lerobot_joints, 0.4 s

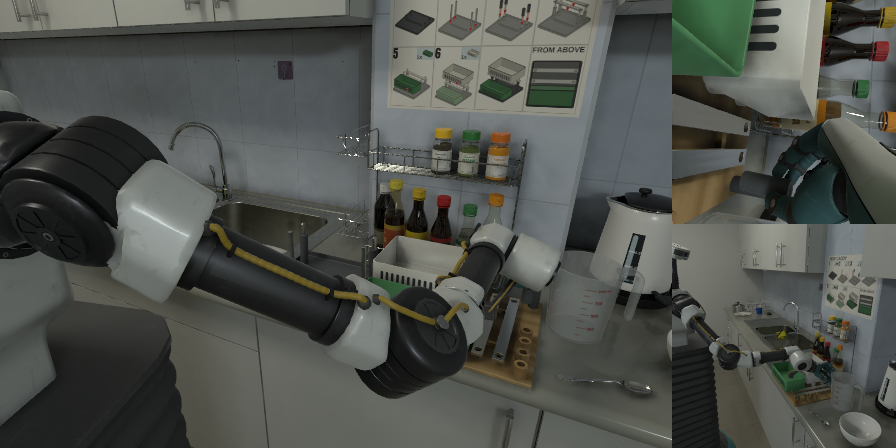R joints 20 52 66 66 -34 -79, 545 -667 932, 47 -59 -66, 81 58 7, 14, tips 16 34 125, 21 62 125, 3 63 126, -12 56 122, -28 58 110. Torso joints 379. Base. Camera -266 -457 1376, 90 21 -38, 22 -98 -1
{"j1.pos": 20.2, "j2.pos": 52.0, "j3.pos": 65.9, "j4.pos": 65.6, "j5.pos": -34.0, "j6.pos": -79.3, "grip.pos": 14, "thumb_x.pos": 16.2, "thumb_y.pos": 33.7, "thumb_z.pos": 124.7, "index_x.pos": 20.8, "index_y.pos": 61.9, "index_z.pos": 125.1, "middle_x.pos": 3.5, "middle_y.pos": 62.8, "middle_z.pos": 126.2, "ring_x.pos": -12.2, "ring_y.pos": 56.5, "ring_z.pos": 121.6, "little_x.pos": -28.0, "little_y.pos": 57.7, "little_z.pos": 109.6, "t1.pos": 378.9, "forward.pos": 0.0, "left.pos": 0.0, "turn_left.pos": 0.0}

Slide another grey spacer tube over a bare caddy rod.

{"j1.pos": 13.4, "j2.pos": 59.7, "j3.pos": 83.9, "j4.pos": 67.7, "j5.pos": -38.3, "j6.pos": -68.1, "grip.pos": 0, "thumb_x.pos": 16.1, "thumb_y.pos": 42.1, "thumb_z.pos": 122.0, "index_x.pos": 20.5, "index_y.pos": 57.3, "index_z.pos": 123.8, "middle_x.pos": 3.9, "middle_y.pos": 57.6, "middle_z.pos": 124.3, "ring_x.pos": -12.2, "ring_y.pos": 56.4, "ring_z.pos": 121.6, "little_x.pos": -28.0, "little_y.pos": 57.6, "little_z.pos": 109.6, "t1.pos": 378.9, "forward.pos": 0.0, "left.pos": 0.2, "turn_left.pos": 0.0}
